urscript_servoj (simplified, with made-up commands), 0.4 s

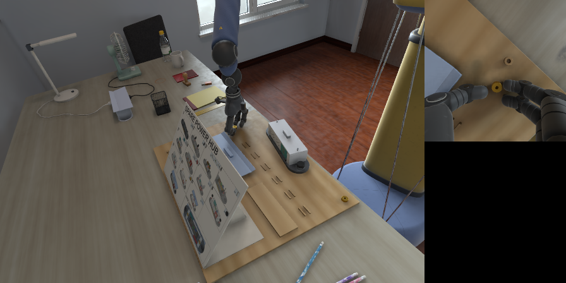R joints 79 56 -124 95 -51 -10 -74, 627 -489 12, -4 -5 -100, -93 -37 6, 26, tips 0 -25 158, 15 23 160, -15 23 160. Torso joints 902. Camera 1191 188 707, -41 -64 -65, -77 62 -13
servoj([1.3777, 0.9688, -2.1571, 1.6517, -0.8948, -0.1819, -1.2878])
rq_move(212)
set_thumb([0.000, -0.025, 0.158])
set_index([0.015, 0.023, 0.160])
set_middle([-0.015, 0.023, 0.160])
set_torso([0.902])

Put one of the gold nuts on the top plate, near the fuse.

servoj([1.3768, 0.9684, -2.1572, 1.6510, -0.8936, -0.1832, -1.2879])
rq_move(223)
set_thumb([0.000, -0.021, 0.159])
set_index([0.015, 0.018, 0.160])
set_middle([-0.015, 0.019, 0.161])
